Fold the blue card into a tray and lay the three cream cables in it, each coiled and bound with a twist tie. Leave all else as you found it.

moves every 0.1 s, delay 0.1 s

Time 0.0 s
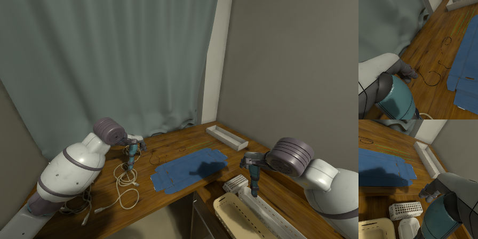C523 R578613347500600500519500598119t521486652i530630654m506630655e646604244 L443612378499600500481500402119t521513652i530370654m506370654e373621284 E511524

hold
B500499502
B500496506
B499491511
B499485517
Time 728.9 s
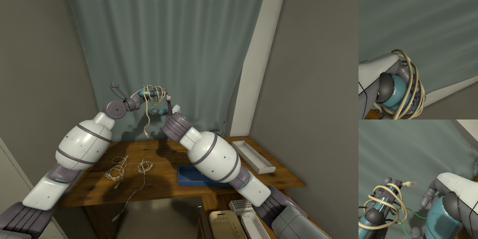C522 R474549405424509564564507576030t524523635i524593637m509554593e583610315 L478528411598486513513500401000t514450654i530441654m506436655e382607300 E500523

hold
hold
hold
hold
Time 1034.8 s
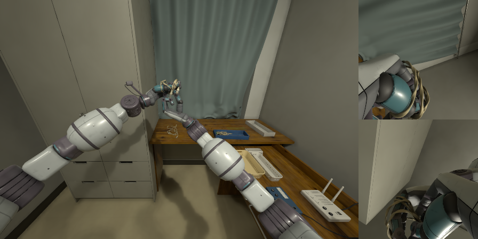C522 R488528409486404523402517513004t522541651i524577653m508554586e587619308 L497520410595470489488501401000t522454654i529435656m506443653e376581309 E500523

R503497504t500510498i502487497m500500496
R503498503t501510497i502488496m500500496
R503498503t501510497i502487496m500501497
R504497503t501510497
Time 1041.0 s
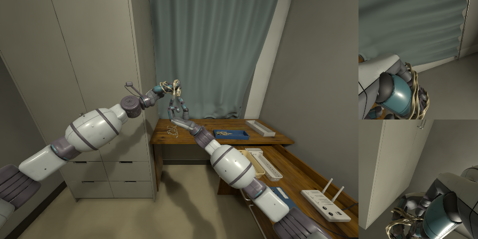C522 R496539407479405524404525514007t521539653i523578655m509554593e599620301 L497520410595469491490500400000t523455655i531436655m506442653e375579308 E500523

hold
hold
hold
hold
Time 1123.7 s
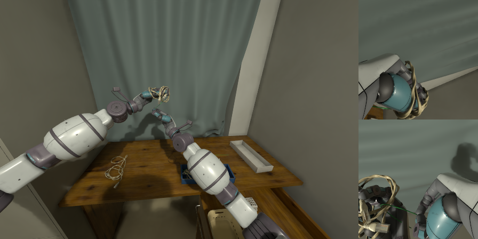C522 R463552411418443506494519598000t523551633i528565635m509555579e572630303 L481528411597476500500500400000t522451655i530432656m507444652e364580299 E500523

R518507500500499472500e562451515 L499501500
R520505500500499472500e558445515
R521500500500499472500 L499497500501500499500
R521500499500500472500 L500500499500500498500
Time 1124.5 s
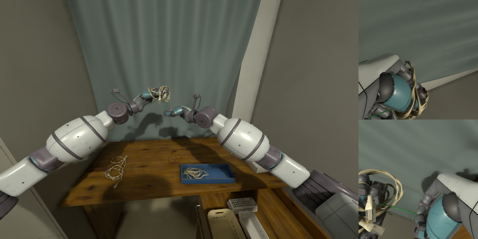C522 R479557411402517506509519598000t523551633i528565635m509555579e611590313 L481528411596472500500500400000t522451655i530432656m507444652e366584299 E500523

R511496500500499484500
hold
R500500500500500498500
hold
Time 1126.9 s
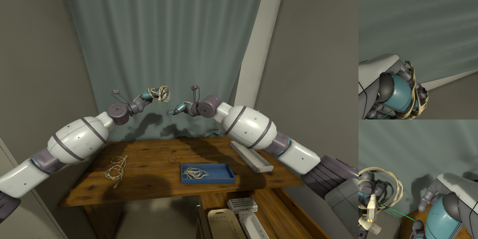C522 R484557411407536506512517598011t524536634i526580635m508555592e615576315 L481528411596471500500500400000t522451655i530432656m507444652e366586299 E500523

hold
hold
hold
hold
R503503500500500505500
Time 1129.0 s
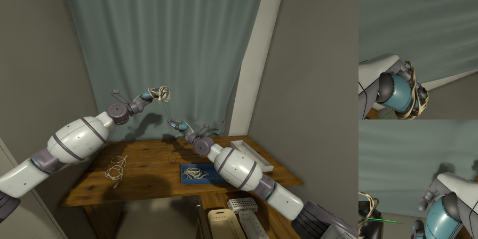C522 R483569411408460506497520598010t524537634i526580635m508555592e608612302 L481528411596471500500500400000t522451655i530432656m507444652e366585299 E500523

hold
hold
R486497503506502499500
R472494506513503498500
R463493508515503498500
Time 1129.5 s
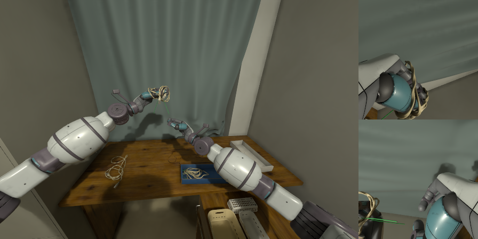C522 R481568412408461506499517599010t524537634i526580635m508555592e606614302 L480528411596471500500500400000t522451655i530432656m507444652e366586299 E500523

R465492509515504498500
R470493507513504498500 L500501500
R476492505512503498500
R485487503509502499500
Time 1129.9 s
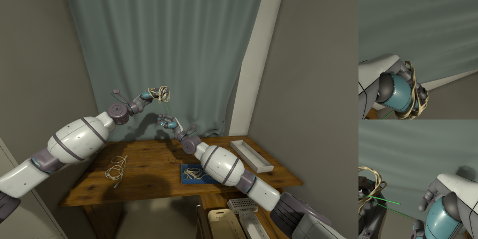C522 R468566414407463502503498600010t524537634i526580635m508555592e594612310 L481528411596471500500500400000t522451655i530432656m507444652e367586298 E500523

R491486502506502499500
R497486500503501499500
R502484498
R506482497501500500500
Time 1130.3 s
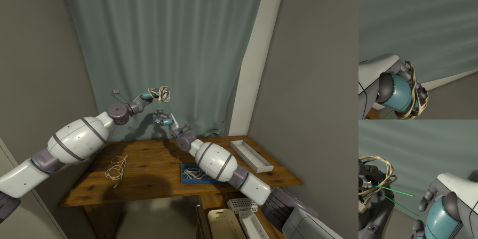C522 R462560416406465500506486599010t524537634i526580635m508555592e589610313 L481528411596471500500500400000t522451655i530432656m507444652e366586299 E500523

R507484497
R504489498
hold
R500500500
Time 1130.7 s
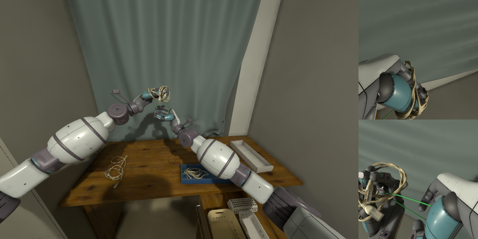C522 R464554415406465500506485599010t524537634i526580635m508555592e590609313 L481528411596471500500500400000t522451655i530432656m507444652e366586299 E500523

hold
hold
hold
hold
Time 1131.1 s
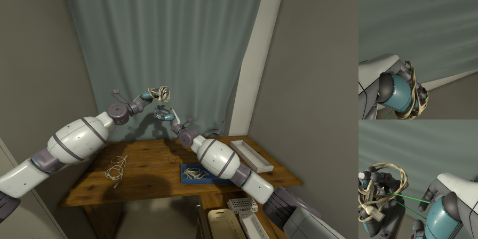C522 R464553414406465500506485599010t524537634i526580635m508555592e591609313 L481528411596471500500500400000t522451655i530432656m507444652e366585298 E500523

hold
hold
R501495499499501501500
R504491499499503501500t500502499i500497499m500500499
R504490497499503500500t500501500i500499500m500500501
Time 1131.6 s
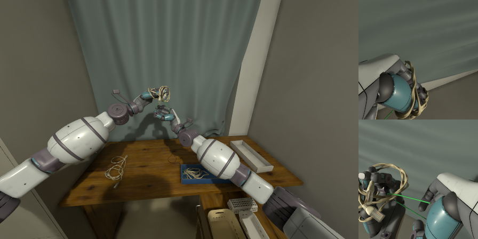C522 R465553415406465500506485599010t524537634i526580635m508555592e590611312 L481528411596471500500500400000t522451655i530432656m507444652e366585298 E500523

R506489498499503500500t500501499i500498499m501500500
R506488498499503501500i500500501m500500501
R506491499499503501500
R503495499499502501500t500499500
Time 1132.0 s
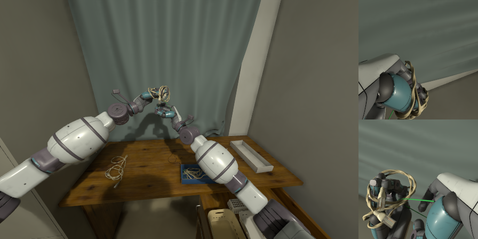C522 R467549414407464505510487599008t524538633i526579635m509555592e581621308 L481528411596471500500500400000t522451655i530432656m507444652e366585299 E500523

hold
hold
Ri500500499
hold
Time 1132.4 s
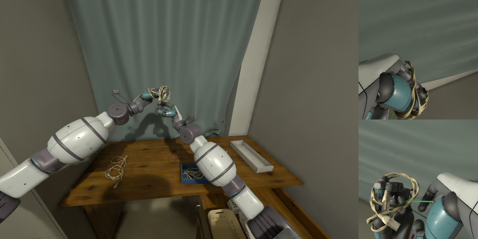C522 R468547414407464507512488598009t524538633i526579636m508555593e577625306 L481528411596471500500500400000t522451655i530432656m507444652e366585299 E500523

hold
R500500500t500503500i500496500
Rt500505500
Ri501495500
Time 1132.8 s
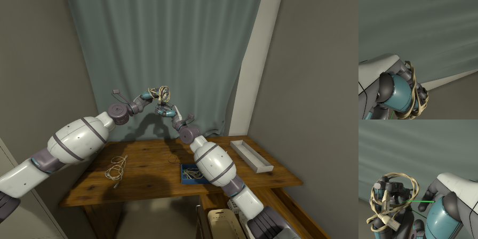C522 R468547414407463507512488598008t524538633i526578635m508555593e577625306 L481528411596471500500500400000t522451655i530432656m507444652e366586299 E500523

Ri501495500
Rt500502500i501495500
Rt500502500i500495500
Rt500503500i500495500
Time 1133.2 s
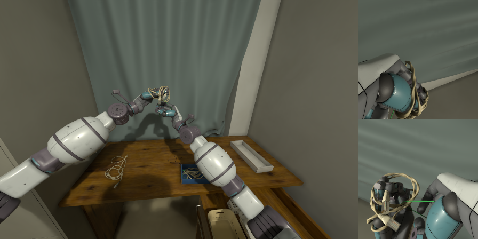C522 R468547414407463507512488598000t524542633i527572635m508555593e577625306 L481528411596471500500500400000t522451655i530432656m507444652e366585299 E500523

Rt500504500i500495500
Rt500504500i501495500
Rt500504500i501495499
Rt500504500i501495499
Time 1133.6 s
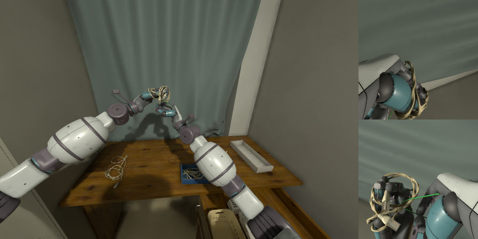C522 R468547414407463507512488598000t524546633i527567636m508555593e577625306 L481528411596471500500500400000t522451655i530432656m507444652e366585299 E500523

Rt500504500
Rt500504500
Rt500505500
hold
Rt500506499
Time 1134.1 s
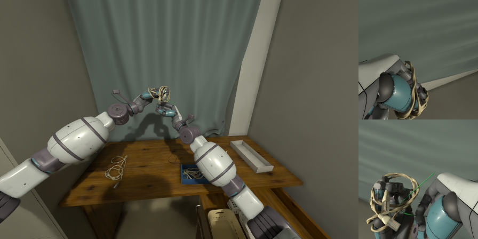C522 R468547414407463507512488598000t524549634i528564636m508555593e577625306 L481528411596471500500500400000t522451655i530432656m507444652e366585299 E500523

Rt500502498i500498498
Rt501504497i501495497m500500498
Rt501507496i501492495m500499496
Rt502508496i502491495
Rt501508496m500500496
Rm500500496
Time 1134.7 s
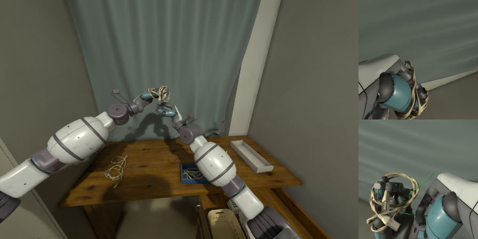C522 R468547414407463507512488598000t524550634i528564636m508554589e577625306 L481528411596471500500500400000t522451655i530432656m507444652e366585299 E500523

Rm501500496
Rm501500496
Rm500500496
Rt501507496i500493496m500500498
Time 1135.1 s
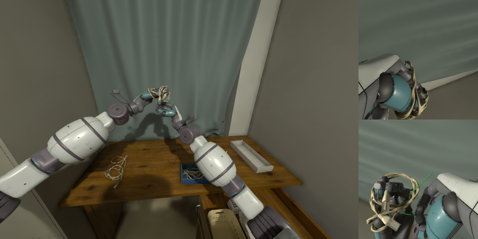C522 R468547414407463507512488598000t524550634i529564636m509554584e577625306 L481528411596471500500500400000t522451655i530432656m507444652e366585299 E500523

R500500500501499500500t501500498i499500498m500500503
R500501500501498499500t500491499i498510499m500500508
R500501500501498499500t501488500i498515500
R500501500501498500500t501487501i498515501m500500507
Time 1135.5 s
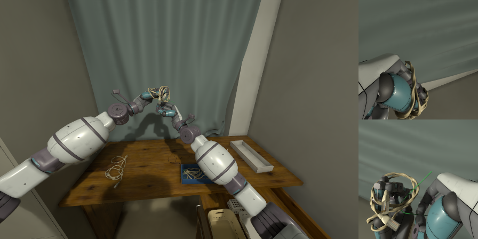C522 R468547414407464505511487599000t524546633i528569634m509554588e581622307 L481528411596471500500500400000t522451655i530432656m507444652e366585299 E500523

R500500500501498500500t500494501i498508501
R499500500501497499500t500498500i499502500
Ri500499500
R501501501500498499500
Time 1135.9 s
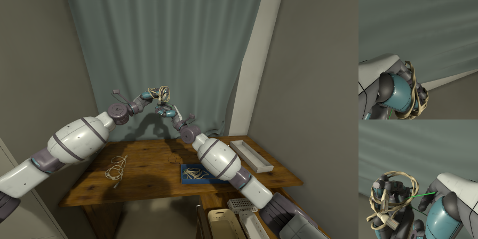C522 R467547413407464502507485599009t524537633i526580635m509554593e588615311 L481528411596471500500500400000t522451655i530432656m507444652e367586299 E500523

hold
hold
hold
hold
hold
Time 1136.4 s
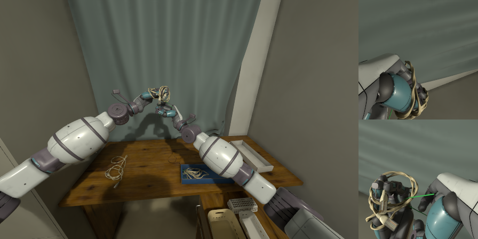C522 R468548414406465501506486599009t524537633i526579635m509554593e592610312 L481528411596471500500500400000t522451655i530432656m507444652e366586299 E500523

R501500500499500495500
R503500500498500490500
R504500500497500487500
R503501500497500487500
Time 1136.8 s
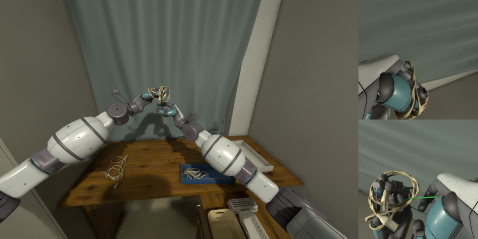C522 R468548414404473501505487599009t524537633i526579635m509554593e593609312 L481528411596471500500500400000t522451655i530432656m507444652e366585298 E500523

R502500500497500487500
R502500500497500486500
R502501500497500486500
R502500500497499487500
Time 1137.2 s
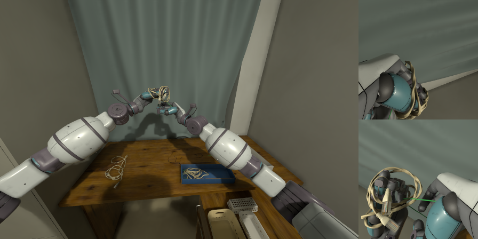C522 R469549414400492502503491600009t524537633i526579635m509554593e597603314 L481528411596471500500500400000t522451655i530432656m507444652e366586298 E500523

R502501500497499487500
R502500501497500486500
R501500500497500486500
R501500500497500486500
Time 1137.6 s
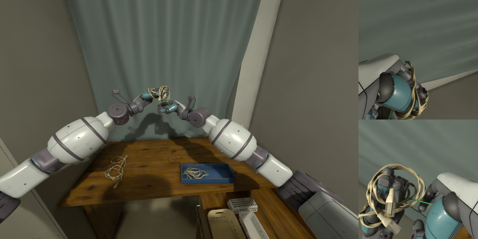C522 R470550414401511502501495600009t524537633i526579635m509554593e602593316 L481528411596471500500500400000t522451655i530432656m507444652e366586299 E500523

R502500500497500487500
R502500501497500488500e504473507
R501500501498500492500
hold
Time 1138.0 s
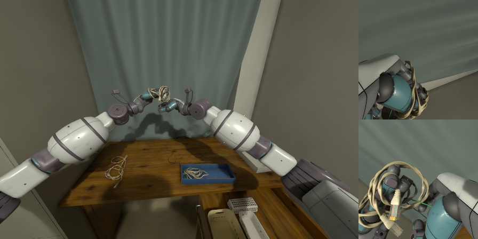C522 R470551414403526501501499600009t524537633i526579635m509554593e604584319 L481528411596471500500500400000t522451655i530432656m507444652e366586299 E500523

hold
hold
hold
hold
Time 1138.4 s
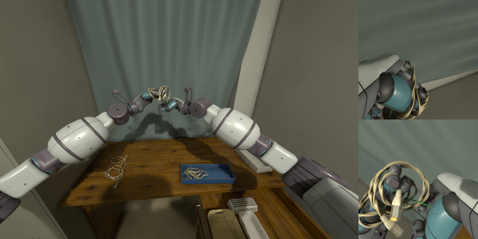C522 R471551414404529501501500600009t524537633i526579635m509554593e604582319 L481528411596471500500500400000t522451655i530432656m507444652e366586298 E500523

hold
R499500501t500502500i500498500
R498500502t500501500i500499500
R498501502t500503499i500497499m500500498
R498501502t500502500i500498500m499500500
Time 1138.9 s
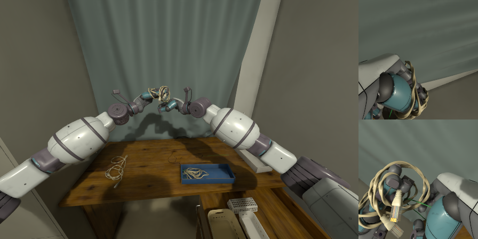C522 R470551414404529501501500600008t524538633i526578635m509554593e604581320 L481528411596471500500500400000t522451655i530432656m507444652e366586299 E500523

Rt500501499i500498499
Rt500503499i500496499m500500498
Rt500501500i500500501m500501500
Rt500501500i500498500
